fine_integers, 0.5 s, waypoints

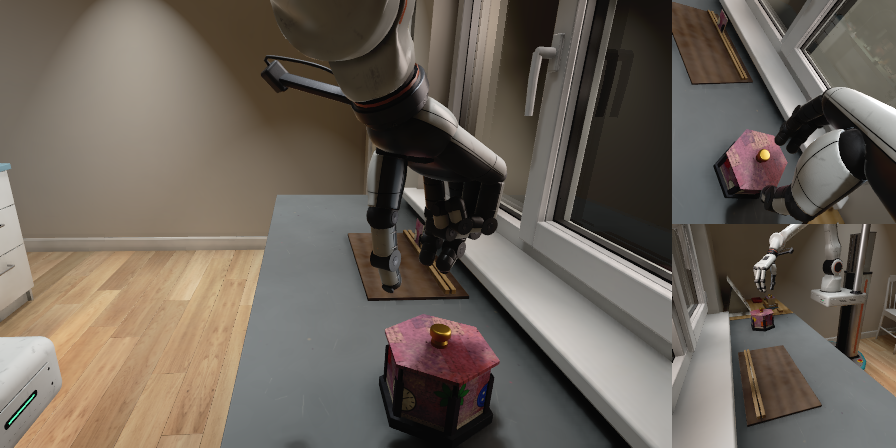R 601 178 954, 2 1 -100, 79 61 3, 61, tips 21 25 177, 34 107 178, 9 107 178, -14 57 94, -30 56 85. Base. Camera 474 -246 1145, 7 94 -32, 100 -7 2
60083,17754,95447,13759,28051,314,6052,2106,2538,17657,3378,10720,17831,870,10720,17813,-1434,5703,9368,-3028,5553,8481,0,0,0

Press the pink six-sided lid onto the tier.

59951,17583,95407,13769,28159,156,6058,2119,2624,17650,3376,10740,17834,867,10728,17809,-1452,5728,9300,-2989,5558,8504,4,5,0
